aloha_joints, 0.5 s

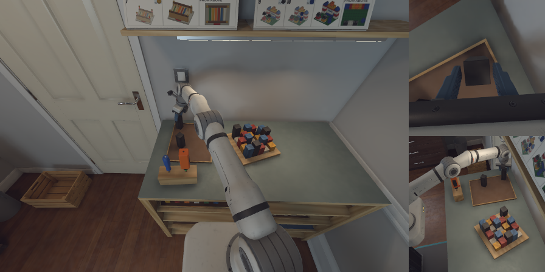R joints -21 73 31 14 64 -50, 801 331 105, 13 27 -95, 91 -41 0, 47. Torso joints 583. Base. Camera 4 151 755, 69 1 -72, 1 -100 0
[-0.362, 1.277, 0.543, 0.237, 1.109, -0.865, 0.43, 0.583, 0.000, 0.000, 0.000]

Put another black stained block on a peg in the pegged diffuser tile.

[-0.362, 1.283, 0.532, 0.237, 1.114, -0.865, 0.26, 0.583, 0.000, 0.000, 0.000]
